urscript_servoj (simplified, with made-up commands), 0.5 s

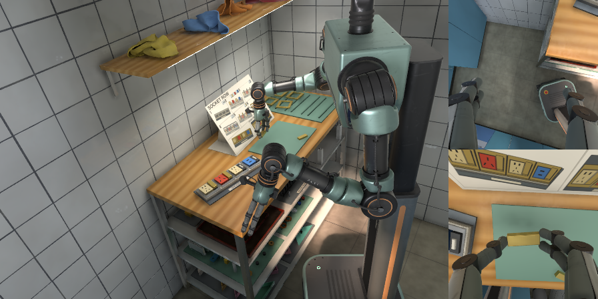R joints -4 40 90 40 -86 113, 395 -460 86, -1 0 -100, -38 -93 0, 49, tips 0 -33 145, 12 33 146, -12 33 146. L joints -12 5 135 5 -105 72, 385 248 217, 29 0 -96, -35 -93 -11, 126, tips 0 75 145, 12 -74 147, -12 -74 147. Torso joints 885. Base. Camera 280 1014 1011, 18 -81 -56, -98 -12 -15
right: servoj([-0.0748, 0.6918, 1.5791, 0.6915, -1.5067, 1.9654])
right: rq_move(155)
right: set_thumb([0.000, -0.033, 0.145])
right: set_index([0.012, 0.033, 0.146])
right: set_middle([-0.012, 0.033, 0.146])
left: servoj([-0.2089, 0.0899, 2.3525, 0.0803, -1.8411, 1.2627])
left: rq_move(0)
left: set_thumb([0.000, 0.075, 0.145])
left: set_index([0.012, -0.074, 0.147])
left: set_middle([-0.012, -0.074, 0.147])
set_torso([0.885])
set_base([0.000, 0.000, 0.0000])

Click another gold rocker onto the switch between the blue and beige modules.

right: servoj([0.0825, 0.3503, 1.5943, 0.3546, -1.6783, 1.2854])
right: rq_move(186)
right: set_thumb([0.000, -0.024, 0.143])
right: set_index([0.012, 0.026, 0.145])
right: set_middle([-0.012, 0.025, 0.146])
left: servoj([-0.2100, 0.0906, 2.3536, 0.0814, -1.8407, 1.2635])
set_base([0.000, 0.000, -0.0001])
